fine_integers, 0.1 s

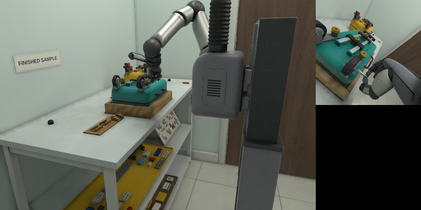R 354 -157 918, 21 0 -98, -1 -100 0, 4, tips 15 26 90, 15 47 92, 6 38 52, -8 36 47. Base. Camera -31 799 1153, 33 -89 -31, -94 -34 -1
35415,-15739,91789,-31238,117,-3298,364,1501,2632,9037,1540,4731,9185,574,3781,5234,-830,3580,4720,0,0,0

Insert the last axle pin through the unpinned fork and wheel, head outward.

35581,-15759,91776,-31250,117,-3316,0,1473,3065,8886,1581,4180,8892,575,3784,5226,-825,3504,4793,15,-3,0
